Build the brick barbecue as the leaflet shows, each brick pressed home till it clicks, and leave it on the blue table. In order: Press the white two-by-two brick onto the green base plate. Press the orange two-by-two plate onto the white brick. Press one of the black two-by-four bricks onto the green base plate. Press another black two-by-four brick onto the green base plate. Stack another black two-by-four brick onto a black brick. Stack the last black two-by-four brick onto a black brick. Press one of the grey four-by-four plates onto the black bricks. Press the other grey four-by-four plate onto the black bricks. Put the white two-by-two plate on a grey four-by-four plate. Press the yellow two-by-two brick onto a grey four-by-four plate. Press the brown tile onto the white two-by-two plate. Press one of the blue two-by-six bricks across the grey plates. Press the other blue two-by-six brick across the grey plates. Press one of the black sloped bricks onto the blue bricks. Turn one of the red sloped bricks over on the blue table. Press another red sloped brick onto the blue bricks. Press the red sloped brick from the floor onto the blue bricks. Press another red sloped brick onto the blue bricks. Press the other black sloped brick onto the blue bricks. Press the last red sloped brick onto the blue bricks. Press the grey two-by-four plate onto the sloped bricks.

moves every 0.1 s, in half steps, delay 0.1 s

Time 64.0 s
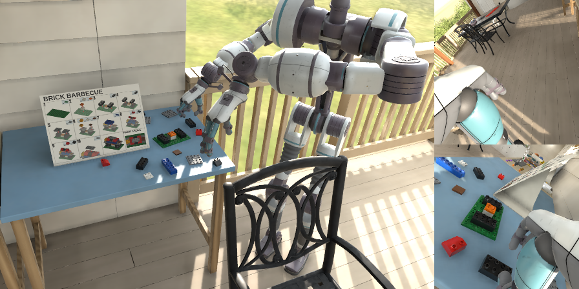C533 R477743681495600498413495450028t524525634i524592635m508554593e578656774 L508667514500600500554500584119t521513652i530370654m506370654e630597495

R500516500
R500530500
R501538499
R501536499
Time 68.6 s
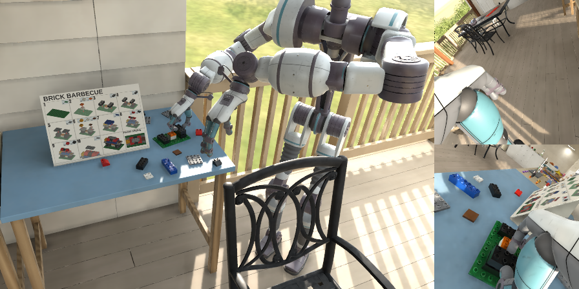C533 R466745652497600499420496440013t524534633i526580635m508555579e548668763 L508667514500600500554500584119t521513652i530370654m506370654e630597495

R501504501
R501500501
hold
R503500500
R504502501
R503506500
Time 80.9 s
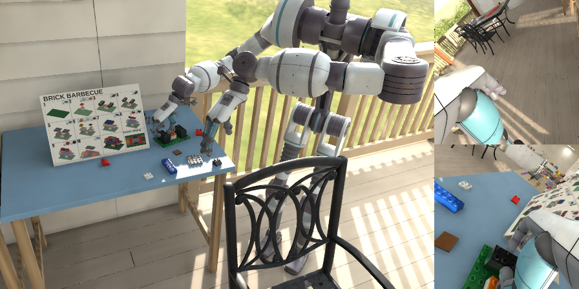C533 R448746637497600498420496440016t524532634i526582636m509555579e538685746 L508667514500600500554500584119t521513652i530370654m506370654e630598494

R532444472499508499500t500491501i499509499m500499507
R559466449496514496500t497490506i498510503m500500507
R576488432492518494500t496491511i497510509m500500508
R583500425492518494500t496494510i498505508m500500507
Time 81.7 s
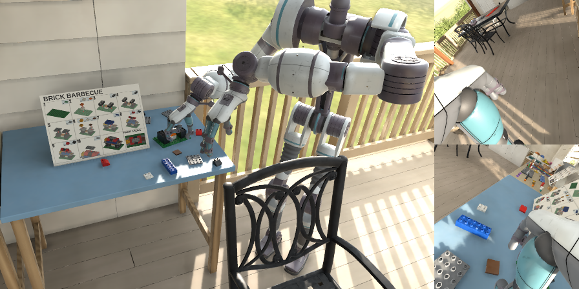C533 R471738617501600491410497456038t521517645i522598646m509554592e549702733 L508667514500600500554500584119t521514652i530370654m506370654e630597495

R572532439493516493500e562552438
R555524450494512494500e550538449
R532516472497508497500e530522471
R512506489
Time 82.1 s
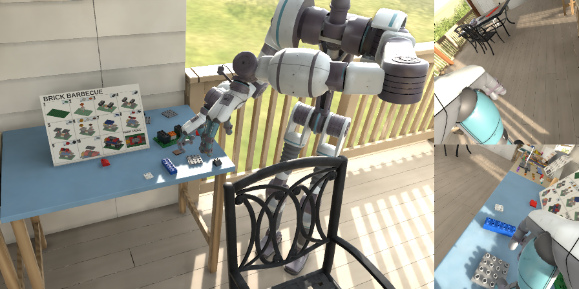C533 R486743604504599486406499467039t522517645i522599646m508554592e562712721 L508667514500600500554500584119t521513652i530370654m506370654e630597495

hold
hold
R501514501
R501530501
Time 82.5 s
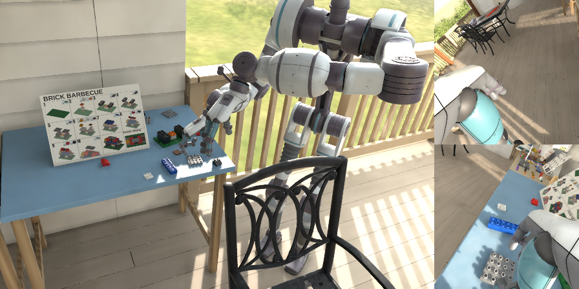C533 R487744602504599485405499468039t522517645i522599646m508554592e563714719 L508666514500600500554500584119t521513652i530370654m506370654e630598494

R500536500
R499534499
R500528500
R500522503
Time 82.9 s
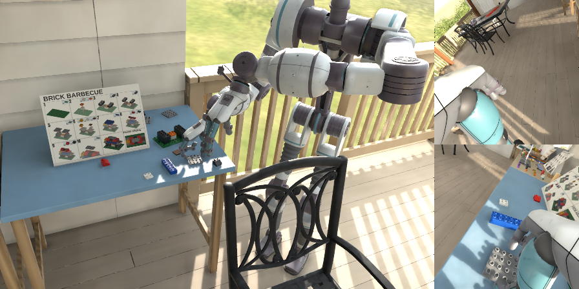C533 R487750602504599485405499468039t522517645i522599646m508554592e565714719 L508667514500600500554500584119t521514652i530370654m506370654e630598494

R499512501
hold
hold
Rt499499501
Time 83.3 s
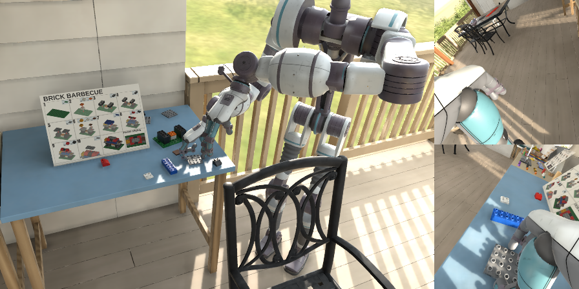C533 R488752602504599485405499468038t523518645i522599646m508554592e566714719 L508666514500600500554500584119t521514652i530370654m506370654e630598494

R499510501500500503500t500501497i501498497
Rt501504492i502495492
R500510500t501505492i502496492
Rt500505492i501496492
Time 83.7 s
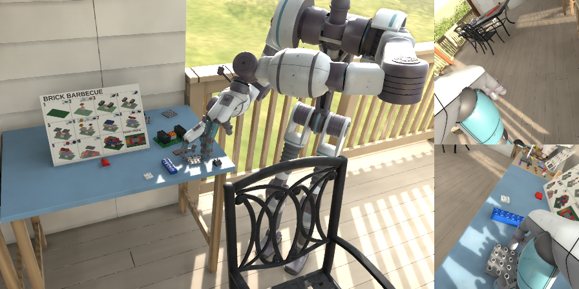C533 R488753603504599486405500468035t523519641i523596642m508554592e566714719 L508667514500600500554500584119t521513652i530370654m506370654e630598494

Rt500503502i500497502m500500499
Rt499502504m500500497
Rt500505500i501493499m500500496
R500504500t500506497m500500496
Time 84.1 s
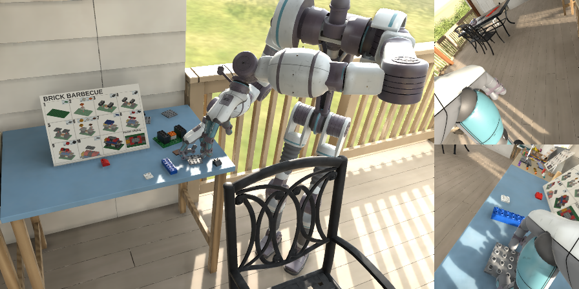C533 R487753602503599485405499468032t524522639i523595640m509554591e566714719 L508666514500600500554500584119t521514652i530370654m506370654e630598494

Rt500505496
Rm500500498
Rt500506498i501492497
R499496501
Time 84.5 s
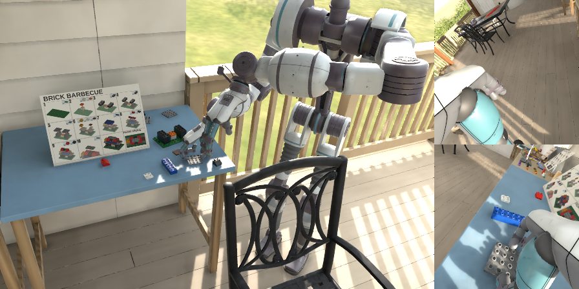C533 R487753602504599485405499468032t524522637i524596639m509554587e567714719 L508667514500600500554500584119t521513652i530370654m506370654e630598494

R499492501t500507498i501491497m500501498
R500480500i501490498
R500470500t500509498m500500497
R500462500i502489497m500500498
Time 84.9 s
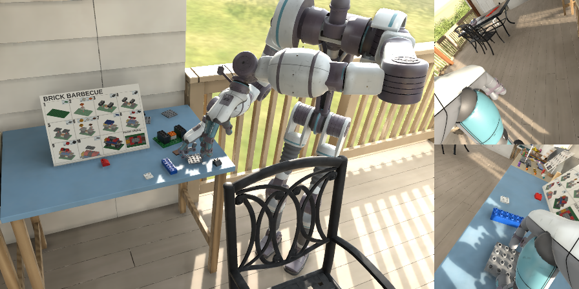C533 R487752602503599485405498468033t524522637i524596638m509555585e566714719 L508667514500600500554500584119t521513652i530370654m506370654e630598494

R500466500t500510498m500500498
R501478499
Rt500511497i502487497m500501498
Rt500512497m500501497
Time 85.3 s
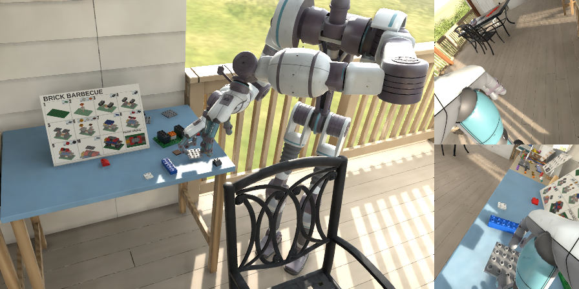C533 R487745602503599485405498468033t524522637i524595638m509555583e564714719 L508667514500600500554500584119t521514652i530370654m506370654e630598494

hold
R497498506500498500500i501487496m500500498
R487490532500492500500e481474541
R475478560500488500500e469452574
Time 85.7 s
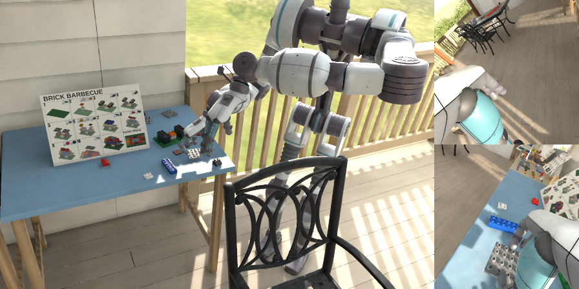C533 R487745603503599485405498467033t524522637i524595638m509556580e564714719 L508667514500600500554500584119t521513652i530370654m506370654e630598494

R464470584499484499500
R461470595499480499500
R460472600499478499500
R460476600499478499500
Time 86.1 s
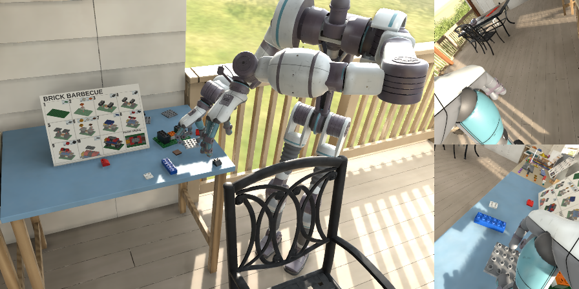C533 R481740618505599486410499457033t524521637i524595638m509556579e558701737 L508667514500600500554500584119t521513652i530370654m506370654e630598494

R457484600499480499500
R456490601499480499500
R459496601499480499500
R461502593499482499500
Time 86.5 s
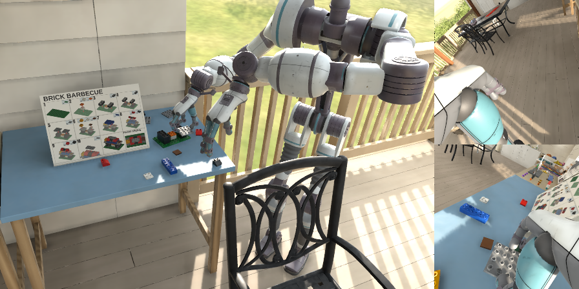C533 R472736638508599486417499444033t524522637i524595638m509556579e553681756 L508667514500600500554500584119t521513652i530370654m506370654e630598494

R473516565499488499500
R485528531
R497534508
R501528501
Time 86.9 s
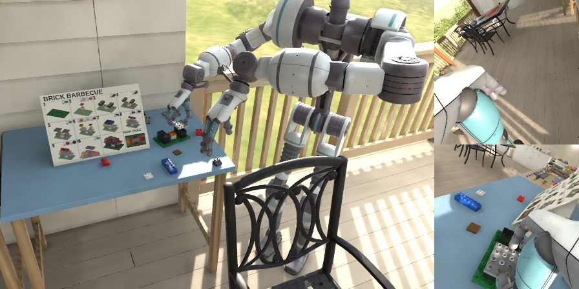C533 R467738652511598486423499437033t524522637i524595638m509556579e551667765 L508666515500600500554500584119t521514652i530370654m506370654e630598494

hold
hold
R500508500
hold
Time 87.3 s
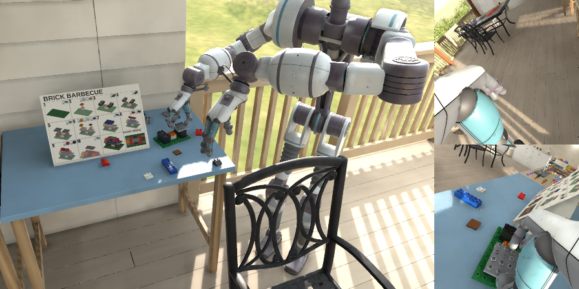C533 R467741652510598486422499437033t524521637i524595638m509556579e551668764 L508667514500600500554500584119t521513652i530370654m506370654e630598494

R500506500
R500502500501500501500
R500500500
R500500503501500501500
hold
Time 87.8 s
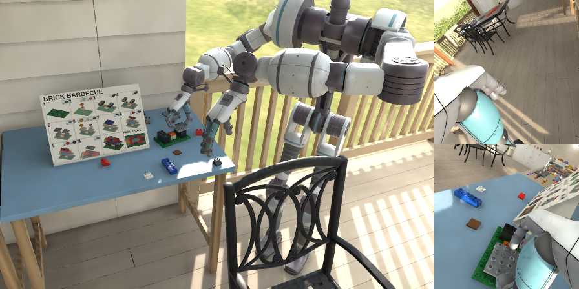C533 R467741652510599487423499437033t524521637i524595638m509556579e551668764 L508667514500600500554500584119t521513652i530370654m506370654e630598494

R500502503
R500506500
R500514500
R500524500
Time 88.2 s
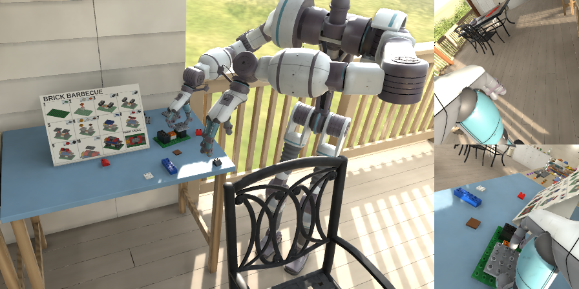C533 R467741652509599487423499437033t524521637i524595638m509556579e551668764 L508666514500600500554500584119t521513652i530370654m506370654e630598494

R501530501
R501532501
R500530500
R500526500t500511498i502487498
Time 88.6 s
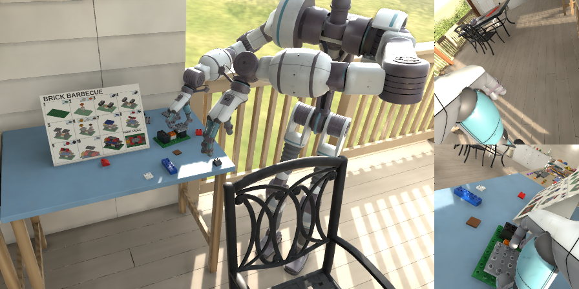C533 R467743653509599487423498437034t525521636i524596637m509556579e552669764 L508666514500600500554500584119t521514652i530370654m506370654e630598495

R500514500i502488498
R500502500
R500500500t499510498
Ri501489498
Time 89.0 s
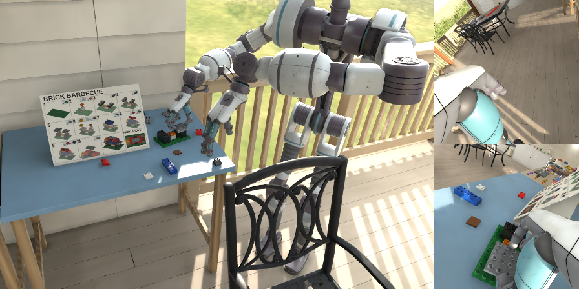C533 R467743653509599487423499437034t525521636i524596637m509556579e552669764 L508667514500600500554500584119t521513652i530370654m506370654e630598494

hold
hold
R500500500t500508498i501491498
Rt500503500i500497500
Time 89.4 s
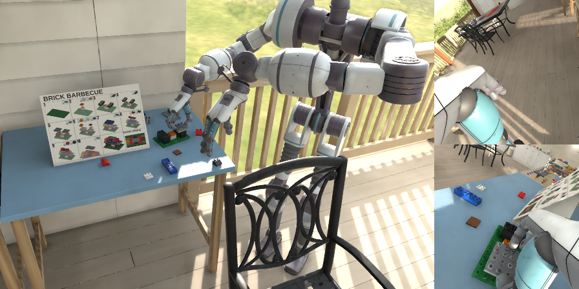C533 R467743653509599487423499437034t524522636i524596638m509556579e552669764 L508666514500600500554500584119t521514652i530370654m506370654e630598494

R500496500t500500501i500500501
R500494500t500499502i500501502
R500490500t500498502i500502502
R500484500500502500500t499497505i499503505m500499503
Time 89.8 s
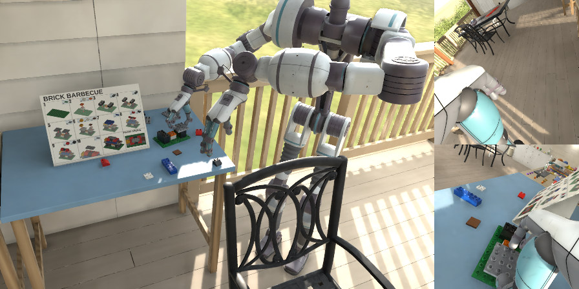C533 R467742653509599487423499437034t524521637i524596639m509556579e552669764 L508667514500600500554500584119t521513652i530370654m506370654e630598494

R497466508500508500500t498497506i498503507m500500507
R494452520500516500500m500500507
R488462542500532500500i499500502m500500508
R482486565500548500500m500499506
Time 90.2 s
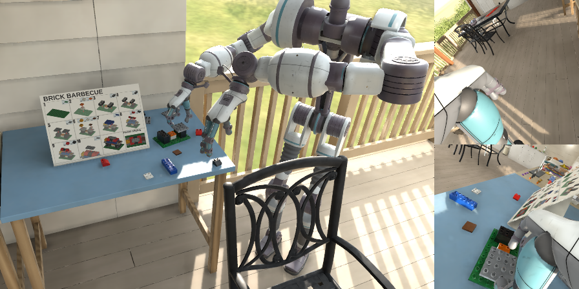C533 R466735654509599486419499441040t523517644i522600646m509555585e554668765 L508667514500600500554500584119t521513652i530370654m506370654e630598494

R479502576501558501500t499499501i500499500m500499505
R476506576501560501500
R476508576503560500500
R476512576503560500500e560562453
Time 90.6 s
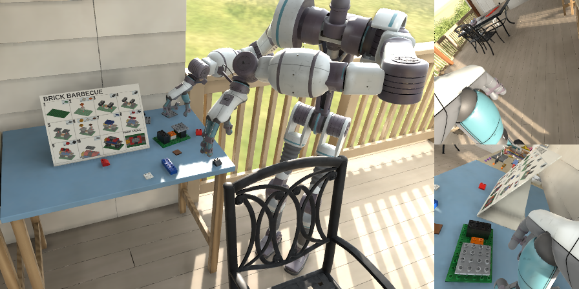C533 R462734668503599484403499474039t522517645i522599646m509554592e571680760 L508666514500600500554500584119t521514652i530370654m506370654e630598494

R476516573503560500500
R476518573503560500500
R477522572503560500500
R477524572504560501500
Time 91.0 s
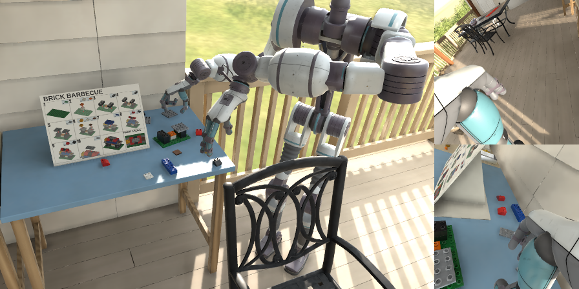C533 R456736683497599484401499516039t522517645i522599646m509554592e581692750 L508666514500600500554500584119t521513652i530370654m506370654e630597495

R476528570504560501500
R476528567504560501500e496552435
R479526559503552500500e488542445
R485520545503540500500
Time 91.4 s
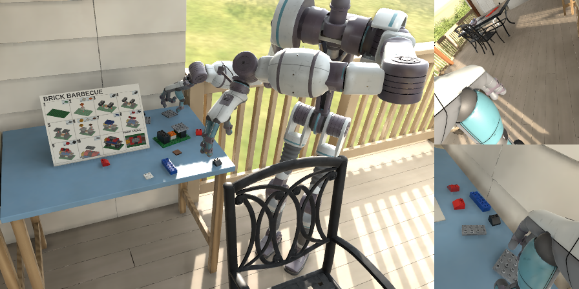C533 R452741698490599488416499555039t522517645i522599646m509554592e584704736 L508667514500600500554500584119t521514652i530370654m506370654e630597495

R491512525503522500500
hold
R499500501503502500500
hold
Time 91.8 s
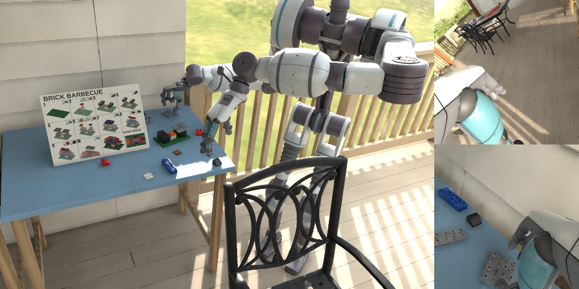C533 R449744704488599490428498569039t522517645i522599646m509554592e583708731 L508667514500600500554500584119t521513652i530370654m506370654e630598494

hold
R500516500
R500530500
R500536500e504500499
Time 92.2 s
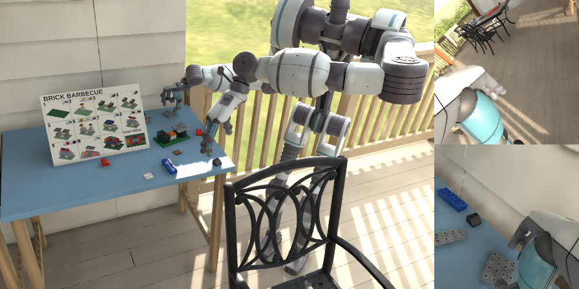C533 R449745704488599491428497569039t522517645i522599646m509554592e583708730 L508667514500600500554500584119t521514652i530370654m506370654e630598495

R500532500e497490514
R500528500501500499500e498490516
R500522500
R501514499
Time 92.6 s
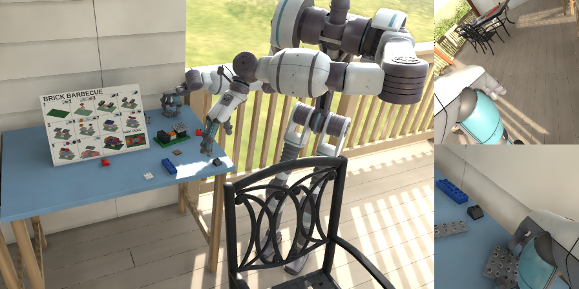C533 R449751704488599492428497569039t522517645i522599646m509554592e583707732 L508667514500600500554500584119t521513652i530370654m506370654e630598494

Rt501500500
R500512500500500500500
R497512500
Rt500498501
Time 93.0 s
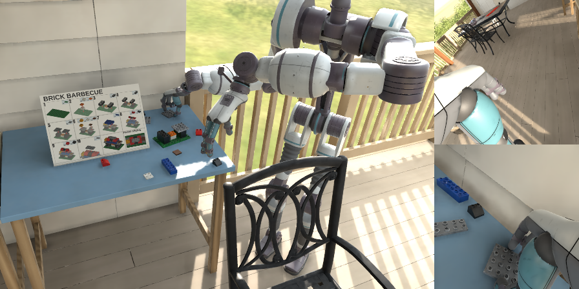C533 R450752704489599491428499569038t522518644i522599646m509554592e583707732 L508667514500600500554500584119t521513652i530370654m506370654e630598495

Rt501500497i500498497
Rt502504492i502495492
R499512499t502505492i502495492
R499508499t502505493i502496493
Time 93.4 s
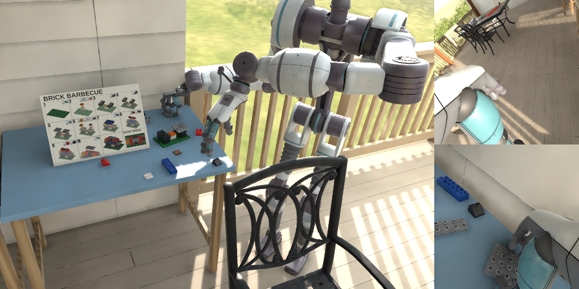C533 R450752704490599491428499569035t523519641i523596642m509554592e583707732 L508667514500600500554500584119t521513652i530370654m506370654e630598495

Rt500503502i500497502m500500499
Rm500500498
Rt499504500i500493499m500500497
R500502500i501495497m500500497
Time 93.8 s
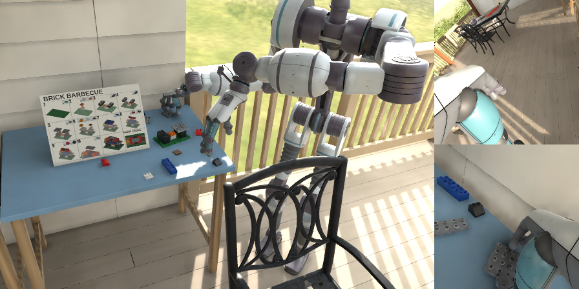C533 R449753704489599491428498569032t524522638i524595640m509554591e583708731 L508666514500600500554500584119t521513652i530370654m506370654e630597495

R500496500i501495497
R500482500t500505498m500500498
R500468500t500506498i501494498m500500498
R500462500
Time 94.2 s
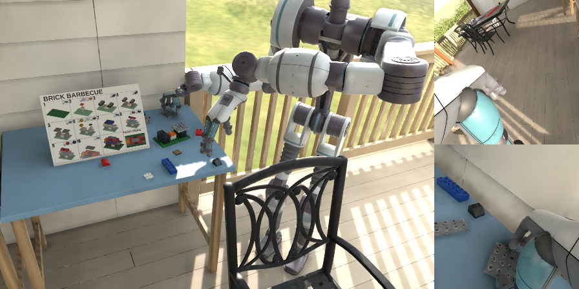C533 R449752704489599491428498569032t524522637i524595639m509554588e583708731 L508667514500600500554500584119t521513652i530370654m506370654e630597495

R500464500t500507498i501492498m500500498
R500478500
Rt500508498i501490498m500501497
R500500500t500509498
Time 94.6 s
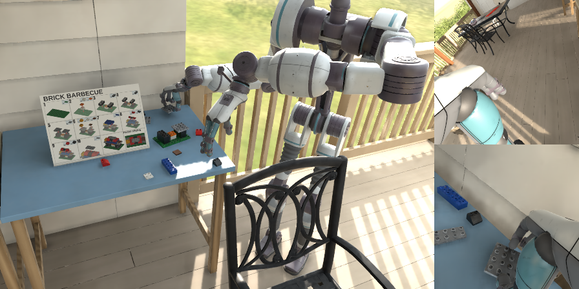C533 R449745704489599491428498569032t524522637i524595639m509554586e582707732 L508667514500600500554500584119t521513652i530370654m506370654e630597495

Ri502489497m500500498
Rt500510498m500500498
hold
R499494482t500511497i501487496m500501498e493502498
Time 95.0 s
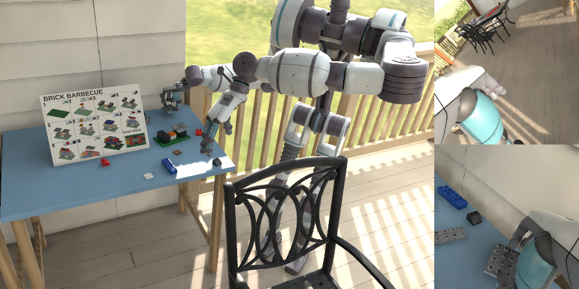C533 R449745704489599491428498569033t524522637i524595639m509555583e582707732 L508667514500600500554500584119t521514652i530370654m506370654e630597495

R500484450499502501500e482512481
R499474418500504503500t500513497i501486496m500500498e472524463
R499470398500506503500e464532448
R499470390499506501500e459534443
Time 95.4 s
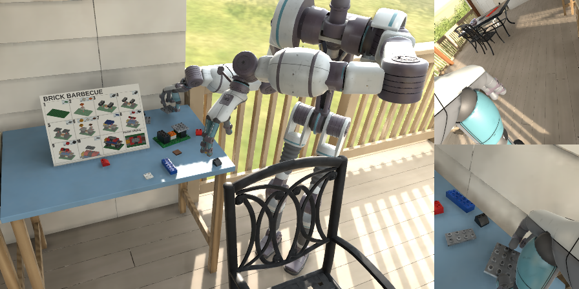C533 R449742695488599491429498570033t524522637i524595639m509556581e579709729 L508666515500600500554500584119t521514652i530370654m506370654e630597495

R499474390497506503500e457532438
R499478390497506503500i502486496m500501499e456532434
R499484390499506501500e457530430
R499490387499504501500e458528427
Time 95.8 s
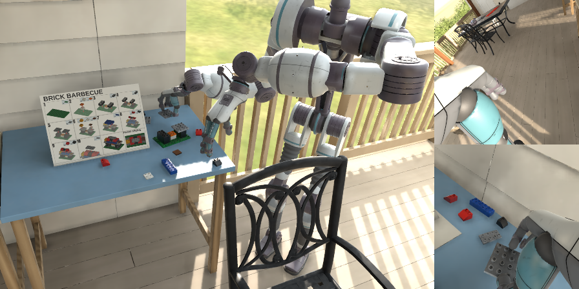C533 R449737673485598490432497573033t524522637i524595639m509556580e571716716 L508666514500600500554500584119t521513652i530370654m506370654e630597495

R499492384499504501500e460524424
R501500388499506501500e465524423
R499502390497506503500e468520420
R500512411
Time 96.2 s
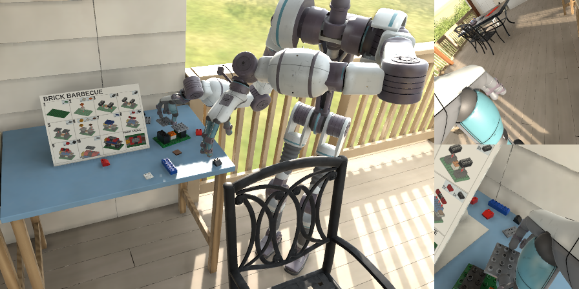C533 R449735650482598490435496576033t524522637i524595639m509556579e563721701 L508667514500600500554500584119t521514652i530370654m506370654e630597495

R500524445
R500534477
R501532496
R501520501
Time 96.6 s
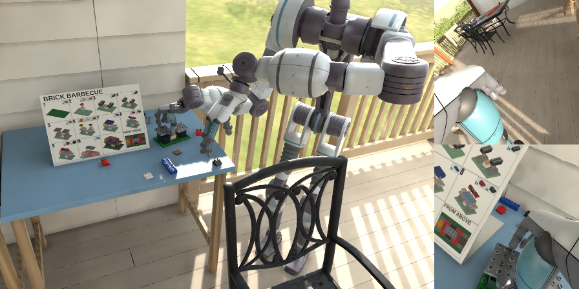C533 R449739637482598490436496577033t524522637i524595639m509556579e561723691 L508667514500600500554500584119t521513652i530370654m506370654e630598495

hold
hold
hold
R500506500
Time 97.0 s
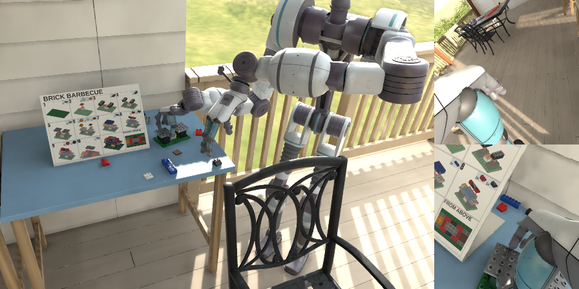C533 R449741637481598489436496577033t524522637i524595639m509556579e562723691 L508667514500600500554500584119t521513652i530370654m506370654e630597495

hold
R497504500500500497500
R497510500500500494500
R497520500
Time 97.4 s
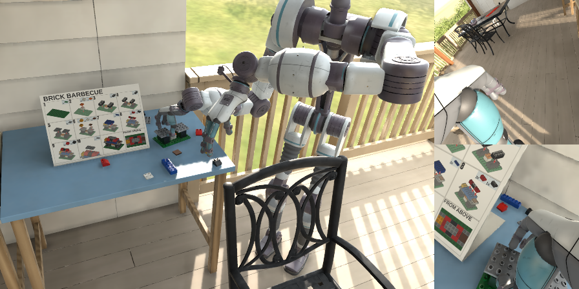C533 R449741637483598489436497577033t524522637i524595638m509556579e562723691 L508667514500600500554500584119t521513652i530370654m506370654e630598495

R500528500
R500532500
R499532501
Rt500512497i501487497
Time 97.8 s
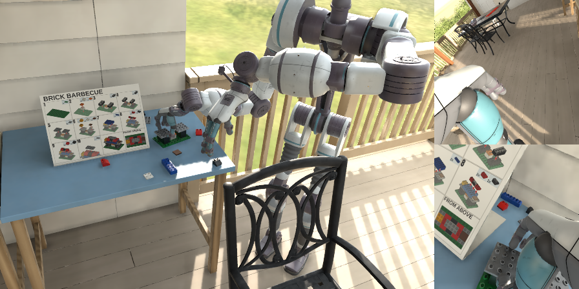C533 R449743636483598489436497577034t524522636i524596638m509556579e562724690 L508667514500600500554500584119t521514652i530370654m506370654e630597495

R499520501t500512498e501500507
R499508501e497500506
R499500501t500511498i502488498e496500501
hold
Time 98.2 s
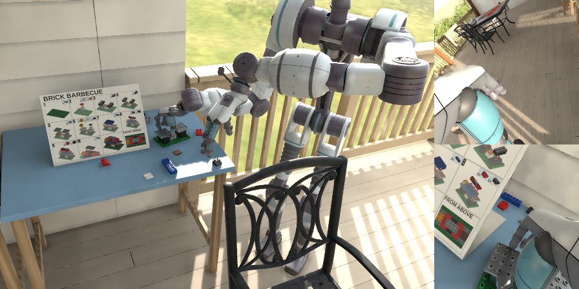C533 R449743637484598490436497577034t524521636i524596637m509556579e561723691 L508667514500600500554500584119t521513652i530370654m506370654e630598494

hold
hold
hold
R500500500t500506499i500494499
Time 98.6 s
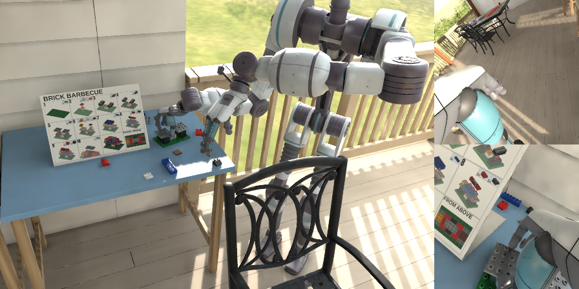C533 R449743637484598489436498577034t524522637i524596638m509556579e561724691 L508666514500600500554500584119t521513652i530370654m506370654e630598494

R500498500t500499500i500499500
R500496500t500499501i500501501
R500492500t499499502i500501502
R500490500t499499503i499502504m500500501
R500486500t498496507i498503507m500499506
